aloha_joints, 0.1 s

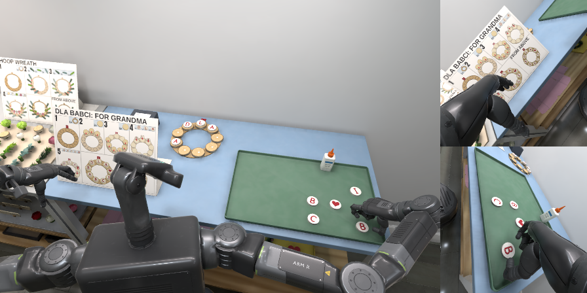R joints 94 123 -74 66 131 -95 -84, 166 -700 31, 0 0 -100, 84 54 0, 30, tips 16 16 107, 16 79 108, 6 44 74, -9 40 66, -22 39 59. L joints 103 96 -40 130 120 -84 6, 338 308 147, 3 -3 -100, -79 61 -4, 96, tips 15 12 123, 21 -106 124, 4 -106 125, -13 -107 122, -28 -104 102. Torso joints 108. Base. Camera -246 -168 880, 70 -7 -71, -11 -99 -1
[1.802, 1.679, -0.703, 2.267, 2.091, -1.466, 0.105, 1.00, 0.015, 0.012, 0.123, 0.021, -0.106, 0.124, 0.004, -0.106, 0.125, -0.013, -0.107, 0.122, -0.028, -0.104, 0.102, 1.645, 2.144, -1.292, 1.146, 2.287, -1.666, -1.474, 0.31, 0.016, 0.016, 0.107, 0.016, 0.079, 0.108, 0.006, 0.044, 0.074, -0.009, 0.040, 0.066, -0.022, 0.039, 0.059, 0.108, 0.000, 0.000, 0.000]

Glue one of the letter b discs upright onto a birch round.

[1.802, 1.679, -0.703, 2.267, 2.091, -1.466, 0.105, 1.00, 0.015, 0.012, 0.123, 0.021, -0.106, 0.124, 0.004, -0.106, 0.125, -0.013, -0.107, 0.122, -0.028, -0.104, 0.102, 1.645, 2.145, -1.292, 1.153, 2.287, -1.661, -1.469, 0.31, 0.016, 0.016, 0.107, 0.016, 0.079, 0.108, 0.006, 0.044, 0.074, -0.009, 0.040, 0.066, -0.021, 0.039, 0.059, 0.108, 0.000, 0.000, 0.000]
